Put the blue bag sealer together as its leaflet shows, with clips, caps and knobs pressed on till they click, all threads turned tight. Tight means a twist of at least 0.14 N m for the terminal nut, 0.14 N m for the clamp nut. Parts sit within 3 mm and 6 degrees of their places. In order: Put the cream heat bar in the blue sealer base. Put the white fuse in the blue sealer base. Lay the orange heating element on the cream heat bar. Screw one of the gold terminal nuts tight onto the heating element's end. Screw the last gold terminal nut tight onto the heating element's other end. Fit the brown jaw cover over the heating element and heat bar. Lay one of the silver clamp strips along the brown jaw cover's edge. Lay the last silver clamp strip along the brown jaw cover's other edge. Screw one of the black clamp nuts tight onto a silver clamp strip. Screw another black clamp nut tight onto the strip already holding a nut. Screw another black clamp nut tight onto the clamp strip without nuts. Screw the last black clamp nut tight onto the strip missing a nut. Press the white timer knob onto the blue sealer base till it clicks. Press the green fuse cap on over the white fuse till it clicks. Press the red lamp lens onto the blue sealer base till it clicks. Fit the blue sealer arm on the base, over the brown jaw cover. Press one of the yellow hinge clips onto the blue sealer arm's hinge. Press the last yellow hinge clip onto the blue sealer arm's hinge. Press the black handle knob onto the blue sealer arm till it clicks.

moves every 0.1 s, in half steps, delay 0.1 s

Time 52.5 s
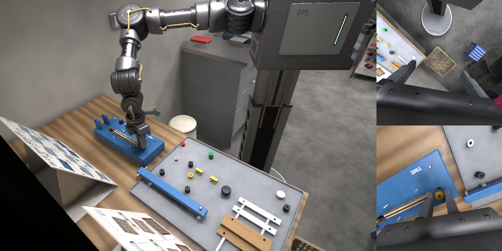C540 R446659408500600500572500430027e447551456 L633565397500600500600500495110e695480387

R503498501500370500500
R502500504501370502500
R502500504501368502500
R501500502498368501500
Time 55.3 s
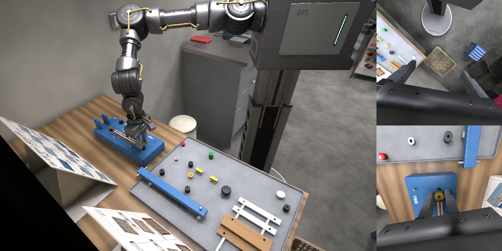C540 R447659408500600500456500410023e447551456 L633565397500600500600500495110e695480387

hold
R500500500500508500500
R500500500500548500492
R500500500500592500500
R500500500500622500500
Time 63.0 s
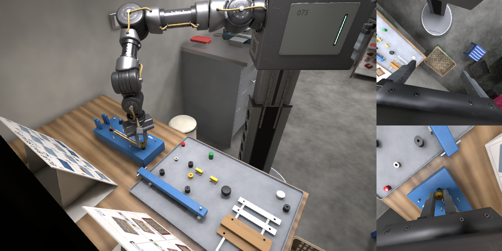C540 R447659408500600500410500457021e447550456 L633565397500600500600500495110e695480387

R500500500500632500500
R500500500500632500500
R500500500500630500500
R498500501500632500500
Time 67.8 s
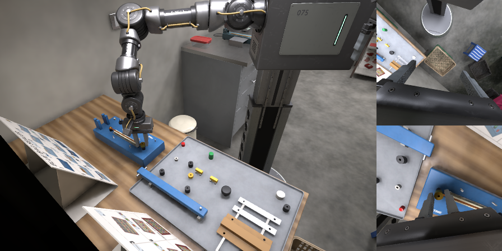C540 R447659408500600500401500488027e447550456 L633565397500600500600500495110e695480387

R500500500500370500500
R501500502500368500500
R500500500500394500500
R500500500500440500500
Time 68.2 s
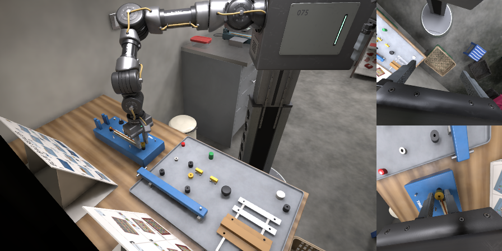C540 R447659408500600500443500418027e447550456 L633565397500600500600500495110e695480387

hold
hold
R502498499500500500500
R502498499500500500489
hold
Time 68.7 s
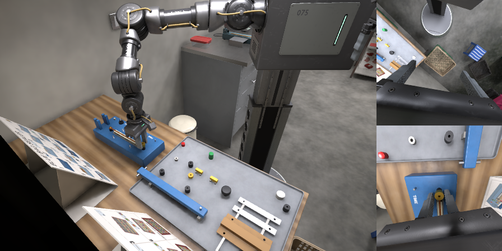C540 R447659408500600500457500410027e447551456 L633565397500600500600500495110e695480387

hold
hold
R500500500500508500500
R500500500500546500493
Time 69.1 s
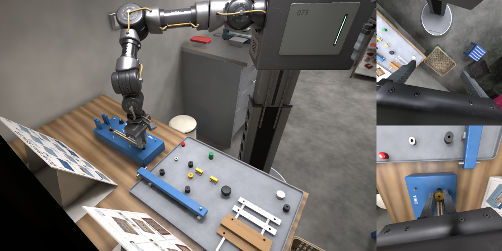C540 R447659408500600500457500410020e447550456 L633565397500600500600500495110e695480387

R500500500500592500504
R499500503500622500500
R499500503500630500500
R499500503500632500500
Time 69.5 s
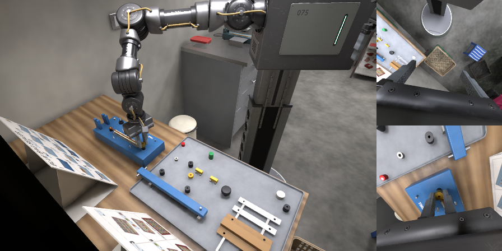C540 R447659408500600500421500439020e447550456 L633565397500600500600500495110e695480387

R499500503500632500500
R499500503500630500500
R499500503500630500500
R501500502500630500500
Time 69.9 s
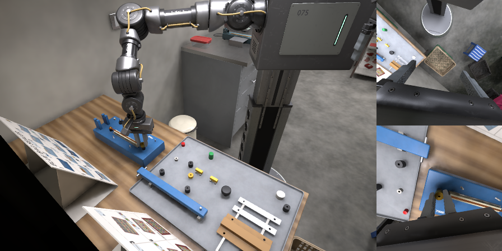C540 R447659408500600500402500519020e447550456 L633565397500600500600500495110e695480387

R501500502500632500500
R501500502500632500500
R501500502499632498500
R501500502499630498500
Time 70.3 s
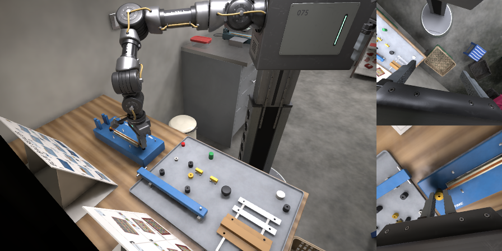C540 R447659408500600500449500586020e447550456 L633565397500600500600500495110e695480387

R501500502500632500500
R501500502500630500500
R501500502500632500500
R501500502500632500500
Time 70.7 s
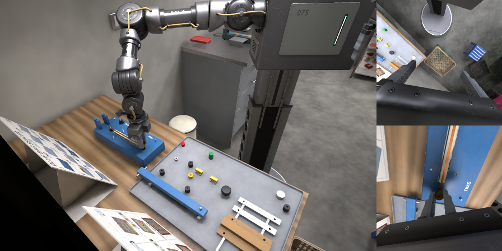C540 R447659408500600500530500595020e447550456 L633565397500600500600500495110e695480387

R501500502499630498500
R501500502499632498500
R501500502499632498500
R501500502502632499500
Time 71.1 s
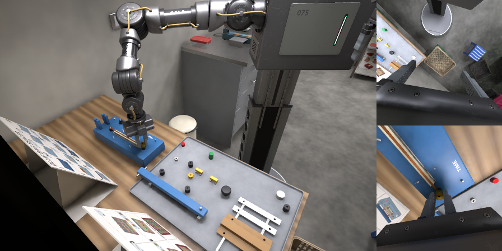C540 R447659408500600499591500541020e447550456 L633565397500600500600500495110e695480387

R501500502502630499500
R501500502501630497500
R501500502499630498500
R501500502499632498500
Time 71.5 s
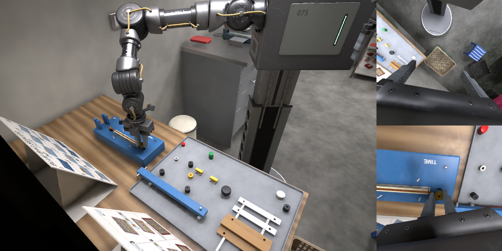C540 R447659408500600500591500459020e447550456 L632565397500600500600500495110e695480387

R501498502500624500510
R501498502500584500507
R501498502500538500500
hold
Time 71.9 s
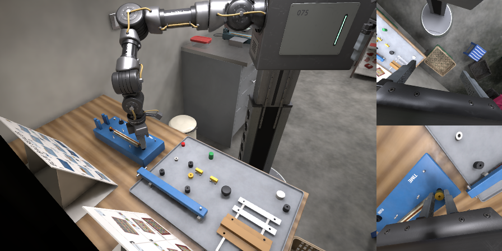C540 R447659408500600500538500407030e447550456 L632565397500600500600500495110e695480387

R501500497499494498500
R501500497500454500500
R500500500500408500500
R501500502500378500500
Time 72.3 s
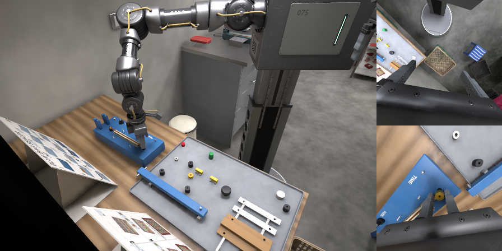C540 R447659408500600500542500409027e447550456 L633565397500600500600500495110e695480387

R501500502500370500500
R500500500500370500500
R500500500500368500500
R500500500500370500500
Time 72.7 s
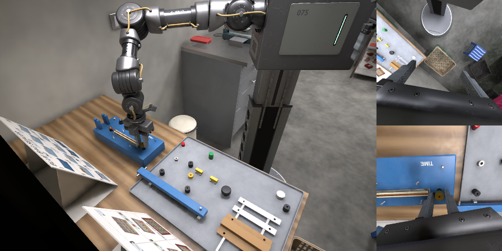C540 R447659408500600500595500468027e447550456 L633565397500600500600500495110e695480387

R500500500500370500500
R500498500498370501500
R500498500498368501500
R501498502498368501500
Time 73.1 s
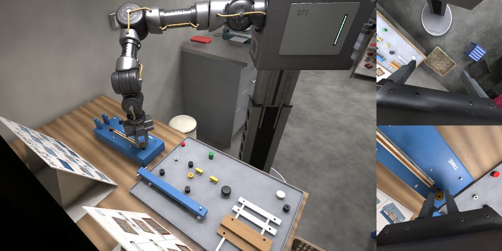C540 R447659408501600500587500549027e447550456 L633565397500600500600500495110e695480387

R500500500501370502500
R500500500501370502500
R500500500500370500500
R500500500500368500500
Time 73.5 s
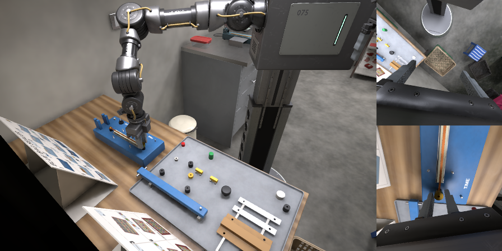C540 R447659408500600500521500598027e447550456 L633565397500600500600500495110e695480387

R500500500500368500500
R500500500498370501500
R500500500498368501500
R500498500500368500500
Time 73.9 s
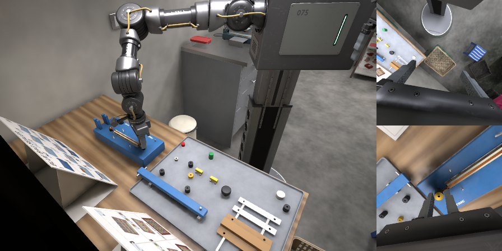C540 R447659408500600500441500581027e447550456 L633565397500600500600500495110e695480387

R500498500500370500500
R500500500500370500500
R500500500498370501500
R502500499498370501500
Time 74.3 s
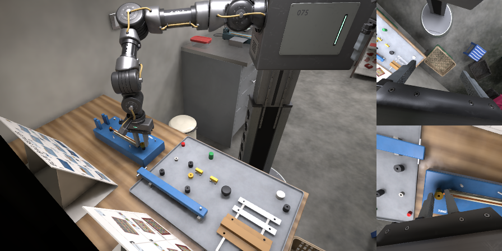C540 R447659408500600500400500509027e447550456 L633565397500600500600500495110e695480387

R500500500500368500500
R500500500501370502500
R500500500500376500500
R502500499500414500500
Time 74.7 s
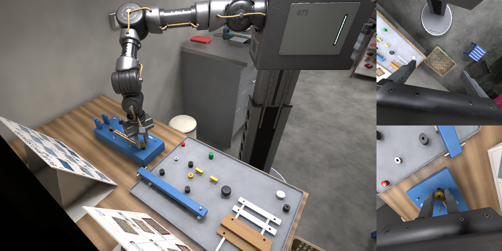C540 R447659408500600500427500432027e447550456 L633565397500600500600500495110e695480387

R500500500500458500500
hold
R500498500
hold
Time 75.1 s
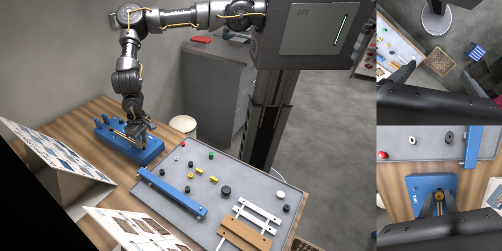C540 R447659408500600500458500409027e447550456 L633565397500600500600500495110e695480387

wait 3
R502498499
hold
hold
R500500500
hold
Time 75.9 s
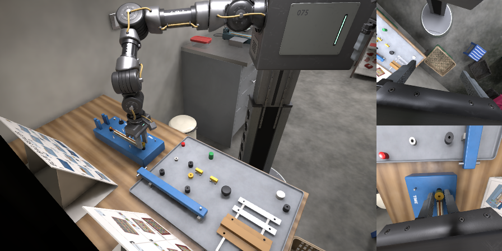C540 R447659408500600500458500409027e447550456 L633565397500600500600500495110e695480387

R500500500500500500473
hold
hold
hold
R500500500500526500500
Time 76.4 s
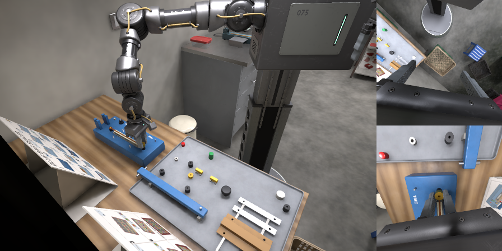C540 R447659408500600500458500409020e447550456 L633565397500600500600500495110e695480387

R500500500500570500500
R500500500500608500500
R500500500500624500500
R500500500500628500500
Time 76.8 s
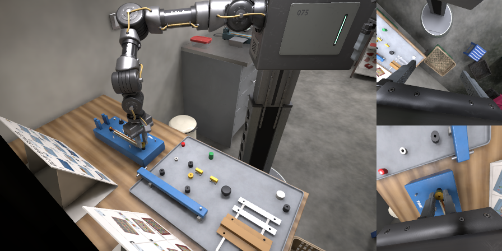C540 R447659408500600500428500430020e447550456 L633565397500600500600500495110e695480387

R500500500500628500500
R501500502500630500500
R501500502500628500500
R501500502500628500500
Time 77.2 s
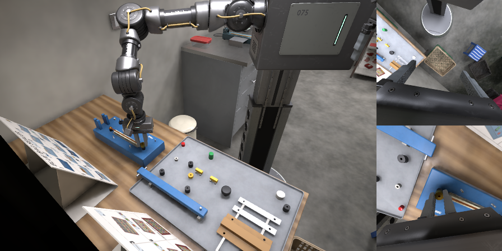C540 R447659408500600500400500506020e447550456 L633565397500600500600500495110e695480387

R501500502500628500500
R501500502500630500500
R501500502500630500500
R501500502499628498500
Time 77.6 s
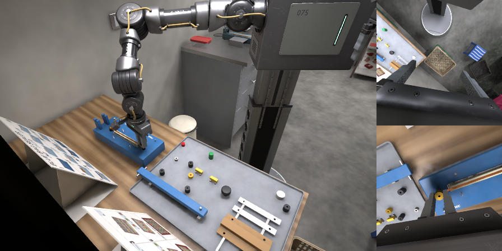C540 R447659408500600500437500577020e447550456 L633565397500600500600500495110e695480387

R501500502499628498500
R503500501499630498500
R503500501500628500500
R503500501500628500500
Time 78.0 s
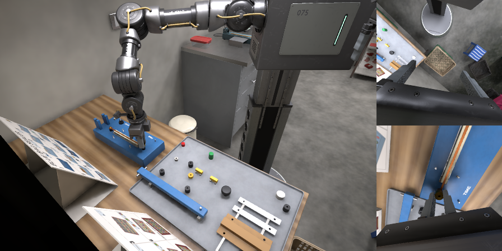C540 R447659408500600500515500599020e447550456 L633565397500600500600500495110e695480387

R503500501500628500500
R503498501499604498500
R503498501499560498500
R503498501500522500500
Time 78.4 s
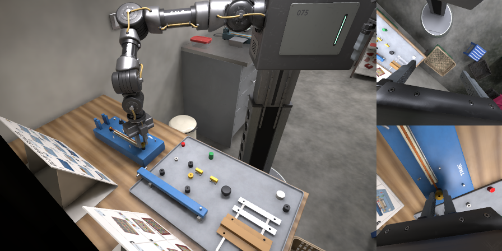C540 R447659408500600500580500559020e447550456 L632565397500600500600500495110e695480387

hold
hold
R503498501502528499500
R503498501500554500500
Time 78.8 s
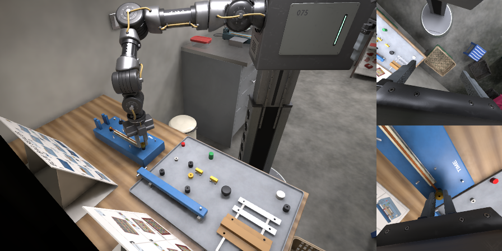C540 R447659408500600500586500551020e447550456 L632565397500600500600500495110e695480387

R503498501500574500500
R503498501499572498500
R503498501499552498500
hold
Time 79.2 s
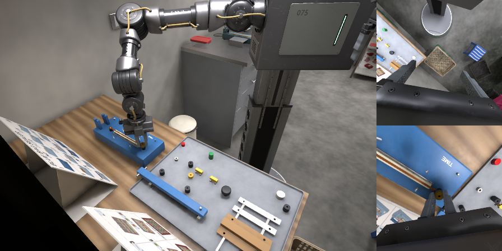C540 R447659408500600500599500515019e447550456 L632565397500600500600500495110e695480387

hold
hold
R502498499500502500511
hold
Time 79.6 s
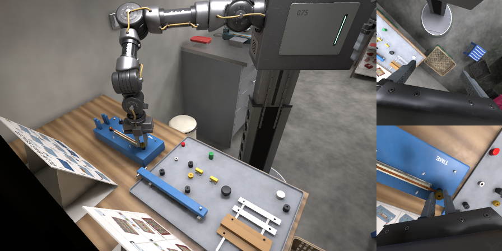C540 R447659408500600500600500505020e447550456 L632565397500600500600500495110e695480387

hold
hold
R500500500
hold
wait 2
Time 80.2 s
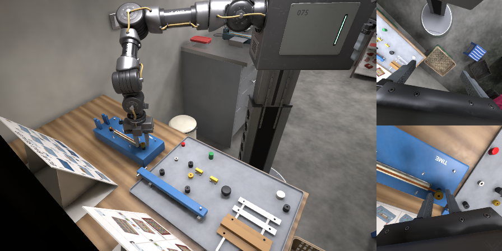C540 R447659408500600500600500504031e447550456 L632565397500600500600500495110e695480387

R500488500
R504476498500496500505
R521468489500478500500
R546472476502454499500
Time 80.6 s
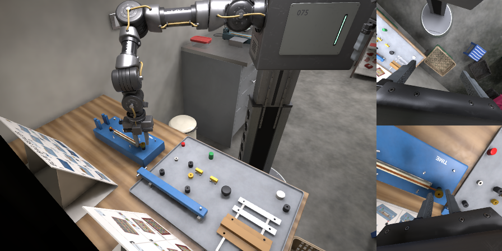C540 R447656408500600500600500505031e447549456 L632565397500600500600500495110e695480387

R576486459500422500500
R597502444500396500500
R610518438500382500500
R616526432500376500500e523606430
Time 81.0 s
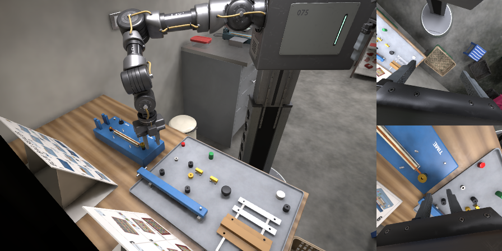C540 R461654400500600500584500554036e448554454 L633565397500600500600500495110e695480387

R617534434500374500500e529586411
R617538434500374500500e533562398
R612546439500382500500e537540392
R603550443500390500500e541532394
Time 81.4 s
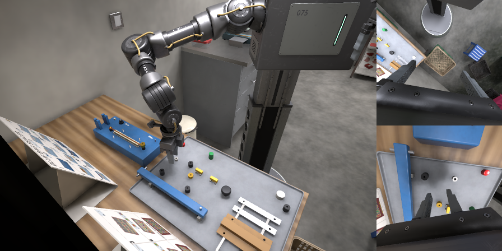C540 R483661388501600500518500598036e452571439 L632565397500600500600500495110e695480387

R578550456498416501500e539530417
R553544471498444501500
R525530487498472501500
hold
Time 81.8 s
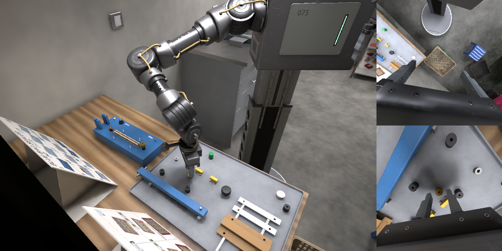C540 R497669380500600500468500595036e459577423 L633565396500600500600500495110e695480387

R501502502500498500500
hold
hold
R500506500
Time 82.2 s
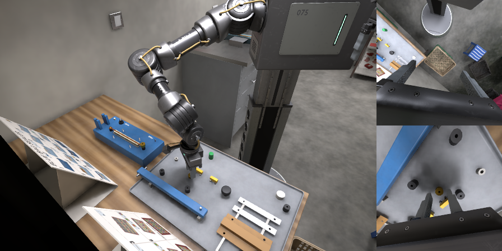C540 R497670380500600500466500594036e460579422 L633565397500600500600500495110e695480387

R498516501
R499526503
R498530501
R500522500
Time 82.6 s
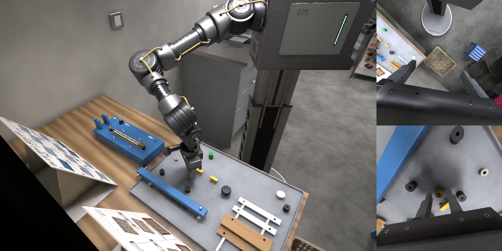C540 R497674380500600500466500594036e461580422 L633565397500600500600500495110e695480387

hold
hold
R500500500500500500465
hold
hold
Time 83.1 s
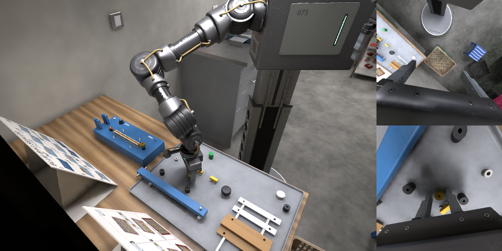C540 R497676380500600500466500594036e461581422 L633565397500600500600500495110e695480387

hold
hold
hold
hold
hold
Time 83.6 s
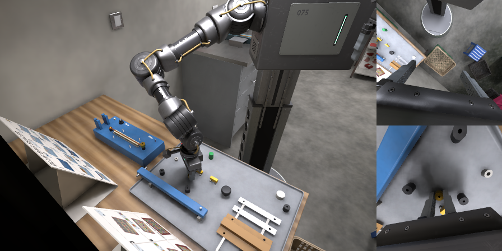C540 R497676380500600500466500594020e461581422 L633565397500600500600500495110e695480387

R501496502
R499488503
R487470513500492500500
R472454528500482500500
R444446553500466500500
